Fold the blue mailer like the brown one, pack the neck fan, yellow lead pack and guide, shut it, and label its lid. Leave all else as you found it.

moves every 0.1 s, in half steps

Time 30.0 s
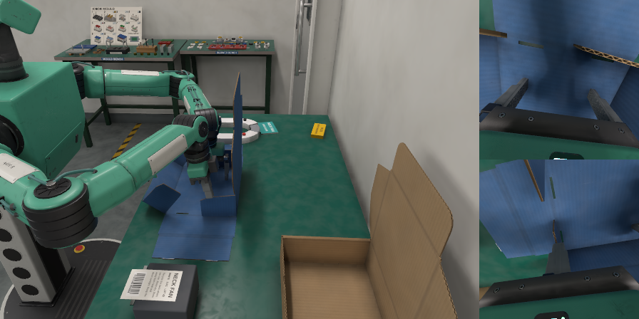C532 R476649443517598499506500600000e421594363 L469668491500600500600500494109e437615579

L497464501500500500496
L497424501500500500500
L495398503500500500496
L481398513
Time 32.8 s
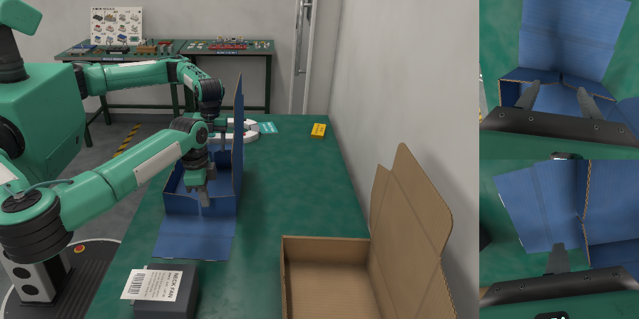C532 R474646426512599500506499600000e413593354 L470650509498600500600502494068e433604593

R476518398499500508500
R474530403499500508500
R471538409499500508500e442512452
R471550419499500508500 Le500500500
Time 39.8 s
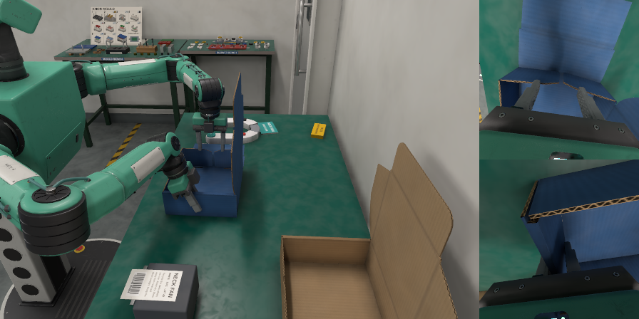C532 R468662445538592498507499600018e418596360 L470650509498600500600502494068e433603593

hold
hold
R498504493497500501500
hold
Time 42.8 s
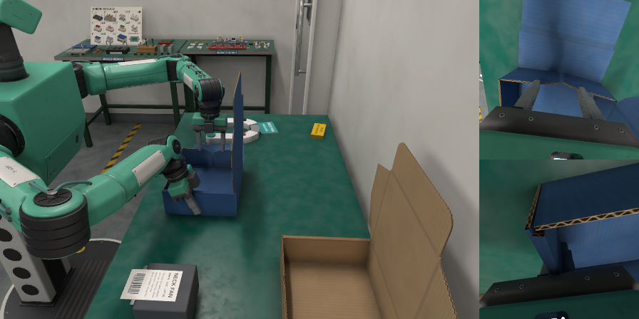C532 R467664444536593496508502600009e418597360 L470650509498600500600502494068e433603593

hold
R501502498505500497504
R503510499
R503524499503500497500
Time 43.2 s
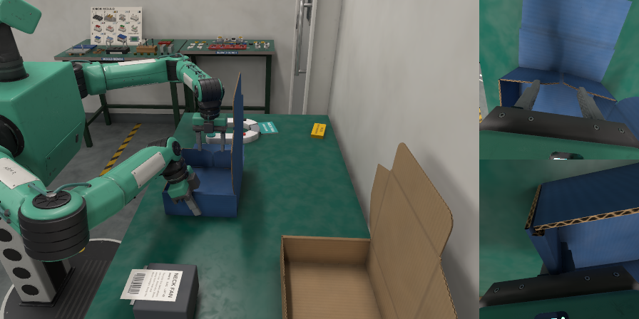C532 R467665444536593497508501600010e418598360 L470650509498600500600502494068e433603593

R501536498
R501538498
hold
hold
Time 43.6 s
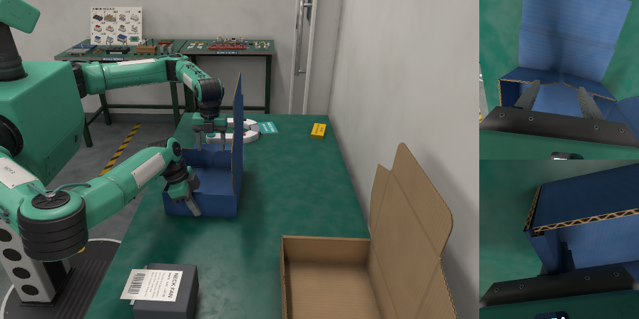C532 R467665444536593497508500600010e418599360 L470650509498600500600502494068e433603593

R503530497 L499488504
R503524497 L501464511500496500500
R503518499 L503460522501482498500
R503512499 L501472530500470500489
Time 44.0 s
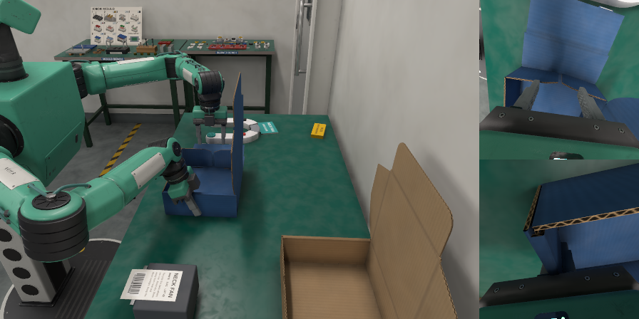C532 R467665444536593497508500600010e418599360 L471644512498600500600502503070e432601595

R503510499 L500486538500464500500
L498494539500462500482
L498500539500460500500
L498504539500460500490
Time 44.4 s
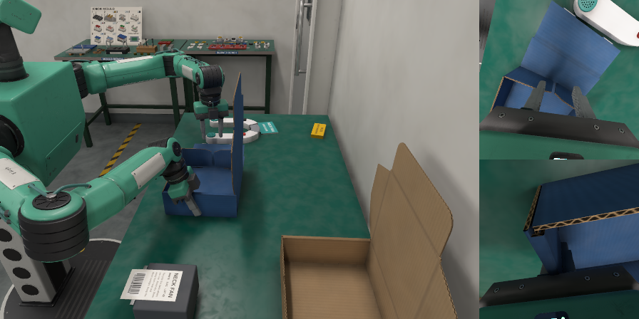C532 R467665444536593497508500600010e418599360 L471643520498600499595502531040e428601601

L498506539500462500500
L497506541500462500490
L500506540503462499500
L500508538503462499490
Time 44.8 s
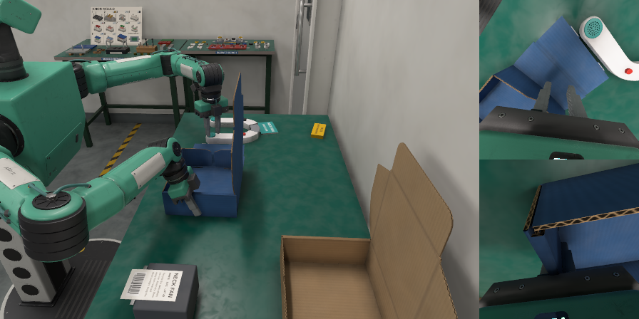C532 R467665444536593497508500600010e418599360 L471645529499600500582501557020e423602608

L501512536500462500500
L501514536500462500490
L502518534500462500500e483504520
Re500502500 L503524530500462500492e483504520
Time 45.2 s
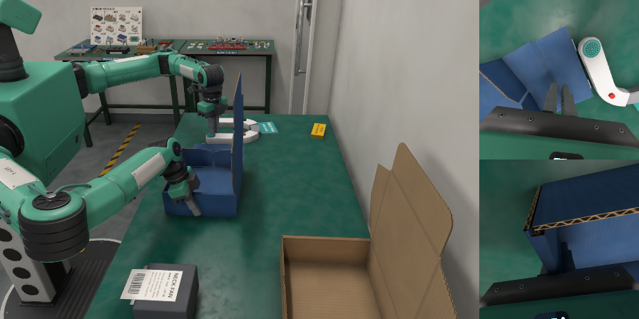C532 R467665444536593497508500600010e418599360 L471648537499600499562501578000e419603613

L504528527500462500500
L505530523500462500500
L506534521500462500500
L507534519501462498500
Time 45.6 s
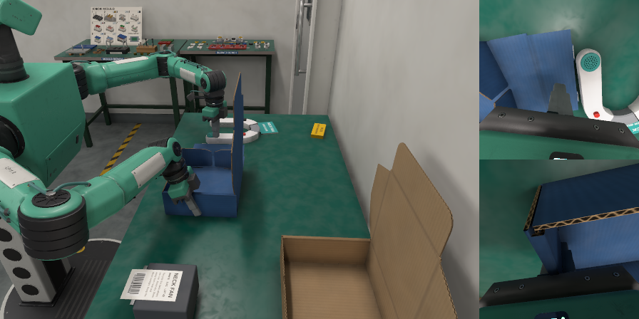C532 R467665444536593497508500600010e418598360 L472655542500600499537501593000e416606616

L505534518501462498500
L505534518502464501500
L505534518502466501500
L502532520500472500500
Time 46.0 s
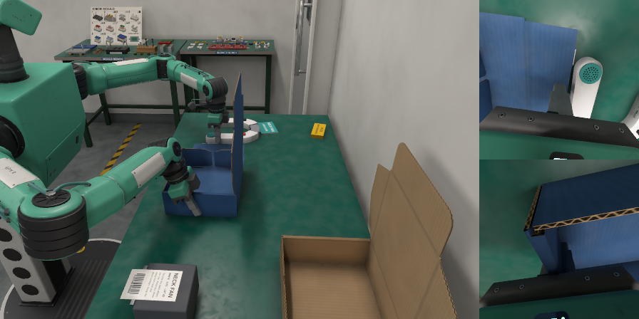C532 R467665444536593497508500600010e418598360 L473663546500600500512500599000e414609618

L502520526500484500500
L501508530
L501502536
L502500540e479492520
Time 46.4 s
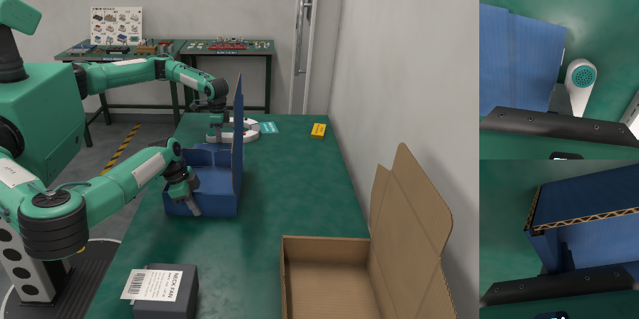C532 R467665444536593497508500600010e418598360 L474665553500600499507501600000e411610621

L503500543
L503500537
L502504513
L501510492
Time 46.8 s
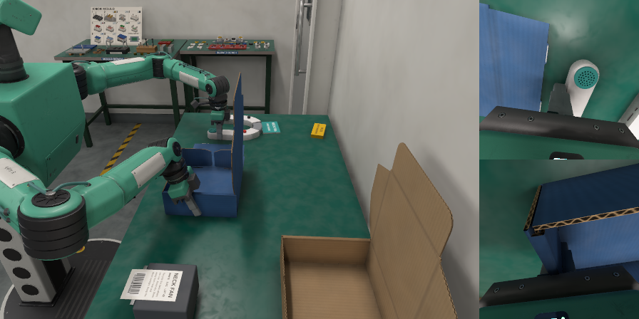C532 R467665444536593497508500600010e418598360 L474666558500600499508501600000e407609624

L499518483
L498520487
L498512493
hold
L499502497
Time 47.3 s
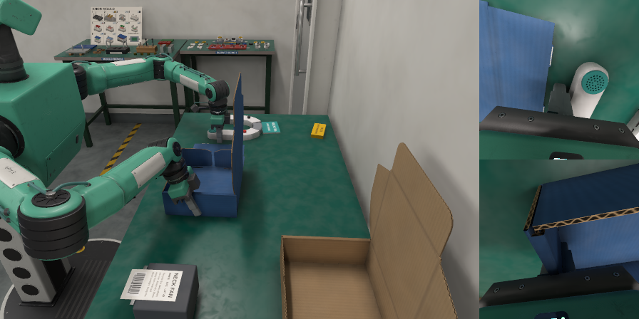C532 R467665444536593497508500600010e418598360 L474669556500600500507500600000e409610623

hold
L497502495
L497500484
L495498475
L497496476
